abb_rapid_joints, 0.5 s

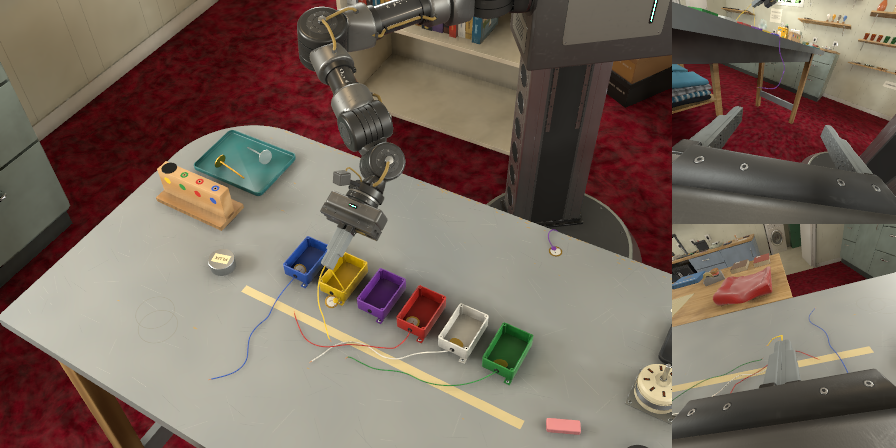R joints 93 76 -105 100 -30 -54 -55, 612 -650 992, 72 -56 -42, -61 -79 0, 0. L joints 52 38 -98 69 -9 60 -143, 474 137 744, -14 -98 -13, -99 14 -3, 110. Torso joints 697. Camera 1514 -609 2062, -68 -2 -73, 7 99 -8
T_ROB_R: MoveAbsJ [93.4,76.1,-105.4,99.8,-30.2,-53.6,-54.7], vmax, fine, tool0;
T_ROB_R: g_MoveTo 0.0;
T_ROB_L: MoveAbsJ [51.7,38.3,-98.1,69.2,-8.6,59.8,-143.0], vmax, fine, tool0;
T_ROB_L: g_MoveTo 110.0;
Set_torso [697.2];

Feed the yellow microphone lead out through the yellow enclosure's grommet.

T_ROB_R: MoveAbsJ [96.9,69.7,-99.9,87.7,-54.1,-36.7,-44.9], vmax, fine, tool0;
